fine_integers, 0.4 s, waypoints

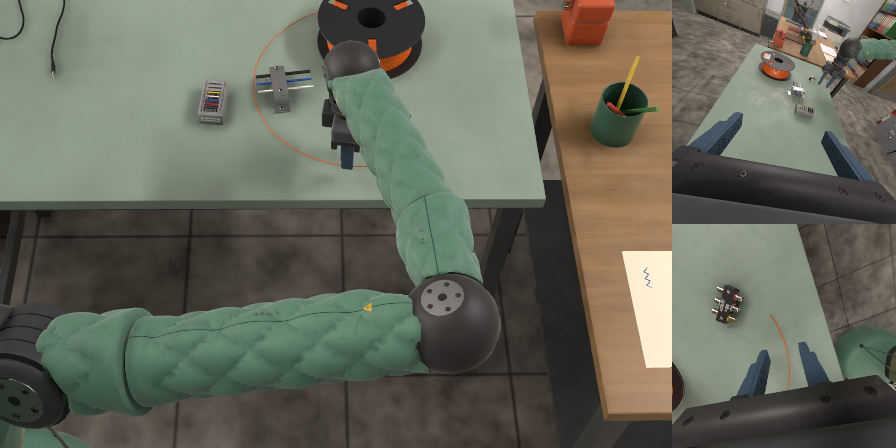R 625 -560 842, 1 -2 -100, -100 -5 -1, 40. L 789 -2 1026, 10 -89 -45, -98 -17 12, 110. Camera -366 -707 2166, 53 9 -84, 20 -98 2
62468,-55953,84213,22693,-21655,275,4036,78903,-226,102587,17145,-13431,9391,11000

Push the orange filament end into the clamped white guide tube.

62530,-55903,83824,22473,-21910,39,4036,78885,-184,102576,17133,-13425,9408,11000
